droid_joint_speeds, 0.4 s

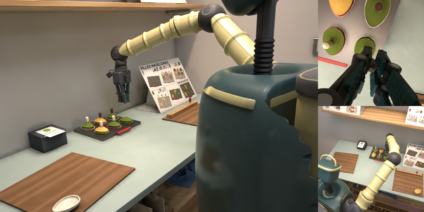R joints 128 14 36 73 -39 -69 16, 900 -118 137, 0 -1 -100, 24 -97 1, 10. Torso joints 529. Base. Camera -312 592 514, 76 -58 -29, -62 -78 -5

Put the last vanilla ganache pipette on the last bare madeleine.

[-0.01, -0.04, 0.01, -0.02, 0.02, 0.00, 0.02, 0.94, 0.000, 0.000, 0.000, 0.000]
